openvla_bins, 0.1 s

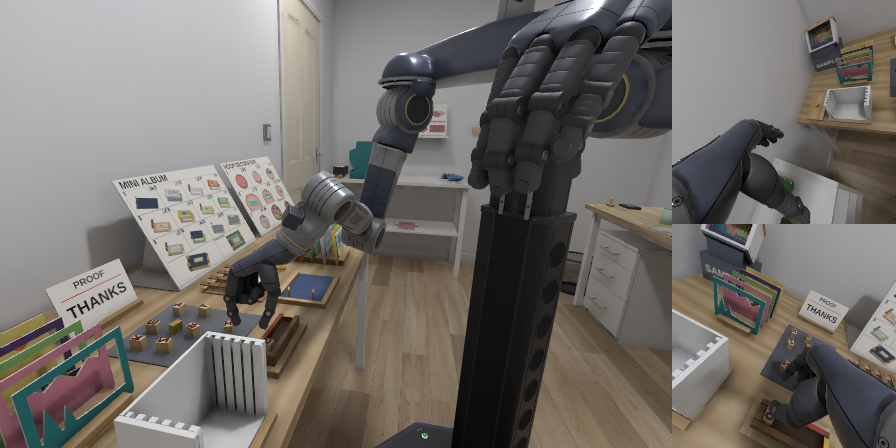R -141 156 562, -7 100 -2, -98 -6 17, 18, tips 15 23 125, 15 70 126, 7 43 74, -10 40 66, -22 39 59. L 152 -42 261, -1 96 26, 84 -13 53, 96, tips 15 12 123, 21 -106 124, 4 -106 125, -13 -107 122, -28 -104 102. Base. Camera 384, 2 -97 -26

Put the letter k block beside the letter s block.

111 126 131 142 128 125 50 128 128 128 128 128 128 128 128 128 128 128 128 128 128 128 128 128 128 128 128 128 255 128 128 128 128 128 128 128 128 128 128 128 128 128 128 128 128 128 128
